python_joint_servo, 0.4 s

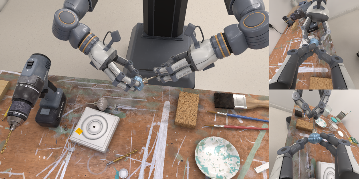R joints 6 89 174 61 -75 -25, 726 -34 127, 34 82 -47, 87 -9 48, 30, tips 0 -24 145, 12 24 146, -12 22 146. L joints 6 93 198 60 -86 -24, 714 34 163, 20 -84 -50, -90 4 -43, 0, tips 0 8 145, 12 -3 145, -12 -9 147. Torso joints 519. Camera 1081 48 660, -52 -13 -85, -15 99 -6
right.servo_j([0.107, 1.558, 0.174, 1.073, -1.308, -0.445])
right.gripper.move(0.030)
right.move_thumb(0.000, -0.024, 0.145)
right.move_index(0.012, 0.024, 0.146)
right.move_middle(-0.012, 0.022, 0.146)
left.servo_j([0.113, 1.630, 0.198, 1.041, -1.494, -0.412])
left.gripper.move(0.000)
left.move_thumb(0.000, 0.008, 0.145)
left.move_index(0.012, -0.003, 0.145)
left.move_middle(-0.012, -0.009, 0.147)
torso.move(0.519)

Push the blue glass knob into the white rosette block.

right.servo_j([0.108, 1.558, 0.174, 1.073, -1.309, -0.446])
right.gripper.move(0.015)
right.move_thumb(0.000, 0.006, 0.131)
right.move_index(0.012, -0.001, 0.136)
right.move_middle(-0.012, -0.002, 0.136)
left.servo_j([0.114, 1.631, 0.204, 1.040, -1.500, 0.540])
left.move_thumb(0.000, 0.001, 0.142)
left.move_index(0.012, -0.002, 0.144)
left.move_middle(-0.012, 0.000, 0.143)
